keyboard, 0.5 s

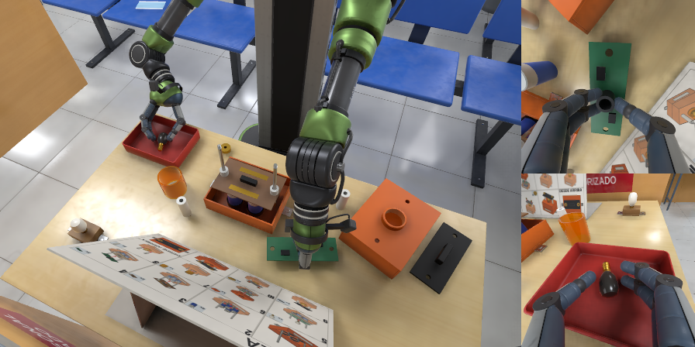R -286 658 587, -11 47 -88, -99 0 12, 34, tips 0 -26 145, 12 26 147, -12 25 147. L 77 645 256, 0 100 8, -6 8 -100, 14, tips 0 15 144, 12 -17 146, -12 -15 146. Base. Camera 693, -1 82 57, 100 2 0

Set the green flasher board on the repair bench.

R> x1 L> f11 x13
